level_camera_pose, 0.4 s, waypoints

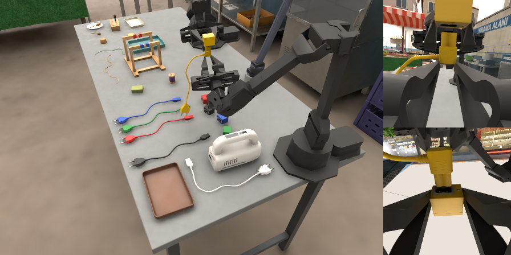R 46 371 801, 18 -17 -97, 98 -6 19, 34. L 48 431 791, -19 -27 94, 98 -4 18, 17. Camera 695, -1 68 73, 100 2 0
R512593450518483403598494519034 L512608448481473594598496518017

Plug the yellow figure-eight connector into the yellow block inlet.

R512593450517483403598494519024 L512606448482472594598496518007
